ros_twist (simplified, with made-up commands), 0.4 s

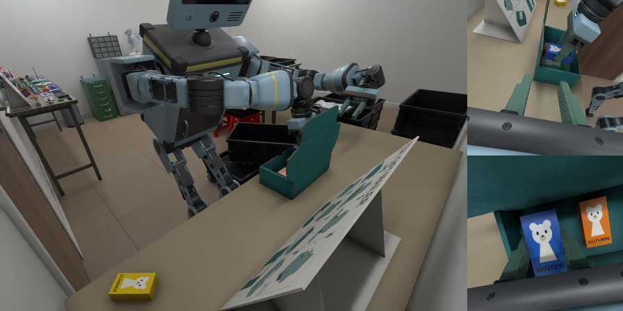R 554 73 85, 26 -1 -97, -2 -100 1, 43. L 597 262 171, -1 -89 -46, -100 2 0, 38. Base. Camera 886 -575 478, -64 59 -50, 70 71 -5

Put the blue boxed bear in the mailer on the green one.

right_twist: {linear: {x: 0.000, y: 0.006, z: -0.070}, angular: {x: 0.00, y: 0.00, z: 0.00}}
right_gripper: {position: 0.056}
left_twist: {linear: {x: 0.000, y: 0.000, z: 0.000}, angular: {x: 0.00, y: 0.00, z: 0.00}}
left_gripper: {position: 0.038}
cmd_vel: {linear: {x: 0.000, y: 0.000}, angular: {z: 0.000}}
